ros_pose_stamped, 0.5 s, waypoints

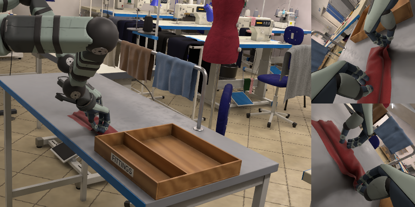R 468 -135 847, 10 2 -99, 97 20 11, 0, tips 13 38 102, 18 47 105, 3 45 104, -11 43 102. L 504 -16 858, -1 0 -100, -78 63 1, 11, tips 13 -28 105, 18 -51 105, 3 -51 105, -10 -52 102. Base. Camera -175 -1245 1354, 59 75 -30, 80 -60 9
right_pose: {position: {x: 0.4676, y: -0.1346, z: 0.8474}, orientation: {x: 0.629, y: 0.775, z: 0.041, w: 0.034}}
right_gripper: {position: 0.0000}
right_thumb: {thumb_x: 0.0132, thumb_y: 0.0378, thumb_z: 0.1020}
right_index: {index_x: 0.0176, index_y: 0.0473, index_z: 0.1047}
right_middle: {middle_x: 0.0034, middle_y: 0.0450, middle_z: 0.1041}
right_ring: {ring_x: -0.0107, ring_y: 0.0430, ring_z: 0.1022}
left_pose: {position: {x: 0.5039, y: -0.0162, z: 0.8583}, orientation: {x: 0.431, y: -0.902, z: -0.001, w: 0.006}}
left_gripper: {position: 0.0105}
left_thumb: {thumb_x: 0.0128, thumb_y: -0.0279, thumb_z: 0.1045}
left_index: {index_x: 0.0175, index_y: -0.0510, index_z: 0.1053}
left_middle: {middle_x: 0.0033, middle_y: -0.0511, middle_z: 0.1049}
left_ring: {ring_x: -0.0102, ring_y: -0.0518, ring_z: 0.1017}
base: {forward: 0.0000, left: 0.0000, turn_left: 0.000}

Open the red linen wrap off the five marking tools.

right_pose: {position: {x: 0.4675, y: -0.1346, z: 0.8474}, orientation: {x: 0.630, y: 0.775, z: 0.040, w: 0.034}}
right_thumb: {thumb_x: 0.0142, thumb_y: 0.0423, thumb_z: 0.1003}
right_index: {index_x: 0.0173, index_y: 0.0424, index_z: 0.1029}
right_middle: {middle_x: 0.0034, middle_y: 0.0449, middle_z: 0.1041}
right_ring: {ring_x: -0.0107, ring_y: 0.0437, ring_z: 0.1022}
left_pose: {position: {x: 0.5033, y: -0.0157, z: 0.8537}, orientation: {x: 0.431, y: -0.902, z: -0.002, w: 0.006}}
left_gripper: {position: 0.0108}
left_thumb: {thumb_x: 0.0130, thumb_y: -0.0276, thumb_z: 0.1046}
left_index: {index_x: 0.0175, index_y: -0.0512, index_z: 0.1053}
left_middle: {middle_x: 0.0033, middle_y: -0.0508, middle_z: 0.1045}
left_ring: {ring_x: -0.0103, ring_y: -0.0525, ring_z: 0.1018}
base: {forward: 0.0001, left: 0.0002, turn_left: 0.000}
